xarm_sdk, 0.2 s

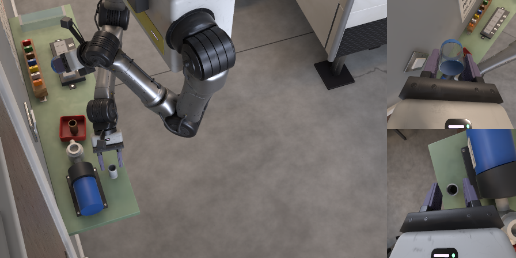R 271 73 69, 21 66 -72, 95 -30 0, 46. L 294 -91 414, 44 -57 -69, -90 -24 -37, 49. Base. Camera 546 993 1803, -28 -44 -85, -87 50 2
right.set_servo_cartesian([271.5, 73.4, 68.9, 179.8, -44.0, 72.7])
right.set_gripper_position(416)
left.set_servo_cartesian([293.6, -90.9, 413.8, -151.6, -37.9, -93.3])
left.set_gripper_position(442)
base.move(0.0, 0.0, 0.0)

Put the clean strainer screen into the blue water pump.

right.set_servo_cartesian([274.0, 80.8, 50.9, 179.8, -44.0, 72.6])
left.set_servo_cartesian([293.6, -90.7, 413.9, -151.6, -38.0, -93.4])
left.set_gripper_position(368)
base.move(0.1, 0.0, 0.0)
